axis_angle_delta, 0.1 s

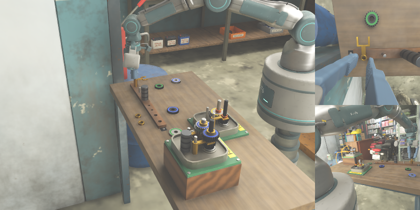R 767 -137 876, 1 1 -100, 8 100 1, 26. Base. Camera 846 1301 1567, -11 -85 -51, -99 13 0

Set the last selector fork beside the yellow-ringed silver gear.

position: 0.1 -0.1 -1.5
base: 0.0 0.0 0.0
